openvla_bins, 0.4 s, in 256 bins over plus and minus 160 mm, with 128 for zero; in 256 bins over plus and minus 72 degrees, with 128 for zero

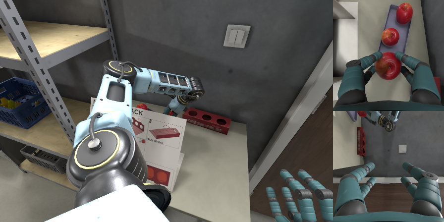R 263 163 355, 0 -64 77, 0 -77 -64, 57, tips 19 -37 131, 19 37 131, -19 37 131, -19 -37 131. L 6 17 799, -47 48 74, 39 -64 66, 25, tips 19 21 130, 19 -20 130, -19 -35 131, -19 34 131. Base. Head 65 40. Camera 638, 0 -77 -64

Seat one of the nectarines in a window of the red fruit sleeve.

128 128 128 128 128 128 133 128 128 128 128 128 128 128 128 128 128 128 128 196 120 126 151 124 80 22 128 128 128 128 128 128 128 128 128 128 128 128 128 128 128 128 128
